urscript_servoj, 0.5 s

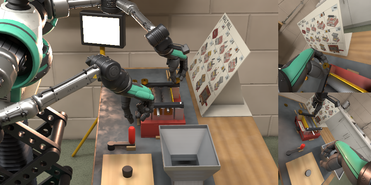R joints -25 82 42 132 88 -63 3, 414 -270 203, 0 0 -100, 82 57 0, 18, tips 15 31 124, 23 63 125, 6 64 125, -10 40 66, -21 39 60. L joints 102 19 -98 87 60 -100 113, 572 67 151, -1 1 -100, -68 -73 0, 16, tips 16 -32 124, 23 -62 125, 6 -64 125, -10 -43 56, -22 -42 51. Torso joints 216. Base. Camera 385 -1299 858, 3 87 -49, 100 -4 0
servoj([-0.4369, 1.4324, 0.7292, 2.3048, 1.5427, -1.0993, 0.0516]) # right
rq_move(208) # right
set_thumb([0.015, 0.031, 0.124]) # right
set_index([0.023, 0.063, 0.125]) # right
set_middle([0.006, 0.064, 0.125]) # right
set_ring([-0.010, 0.040, 0.066]) # right
set_little([-0.021, 0.039, 0.060]) # right
servoj([1.7825, 0.3366, -1.7053, 1.5257, 1.0433, -1.7383, 1.9792]) # left
rq_move(212) # left
set_thumb([0.016, -0.032, 0.124]) # left
set_index([0.023, -0.062, 0.125]) # left
set_middle([0.006, -0.064, 0.125]) # left
set_ring([-0.010, -0.043, 0.056]) # left
set_little([-0.022, -0.042, 0.051]) # left
set_torso([0.216])
set_base([0.000, 0.000, 0.0000])

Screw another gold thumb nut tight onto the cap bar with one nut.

servoj([-0.4365, 1.4321, 0.7299, 2.3047, 1.5432, -1.1004, 0.0514]) # right
rq_move(206) # right
set_little([-0.022, 0.039, 0.060]) # right
servoj([1.8073, 0.6983, -1.7340, 1.7940, 1.0845, -1.0305, 0.9672]) # left
rq_move(252) # left
set_thumb([0.017, -0.052, 0.116]) # left
set_index([0.022, -0.053, 0.122]) # left
set_middle([0.005, -0.052, 0.120]) # left
set_ring([-0.011, -0.042, 0.056]) # left
set_little([-0.021, -0.041, 0.052]) # left
